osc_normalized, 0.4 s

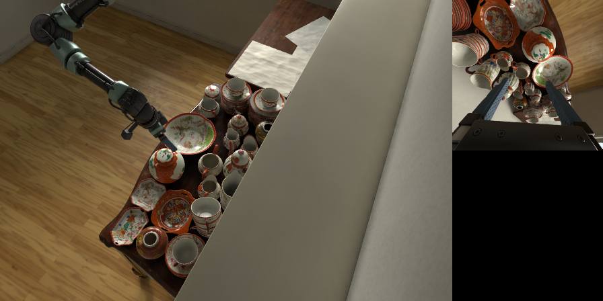R 216 -193 302, 16 26 -95, -85 52 0, 80. Camera 641 -655 1191, -22 49 -84, 89 46 4

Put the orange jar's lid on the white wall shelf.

[-0.245, -0.001, -0.523, 0.087, -0.049, 0.096, -1.00]
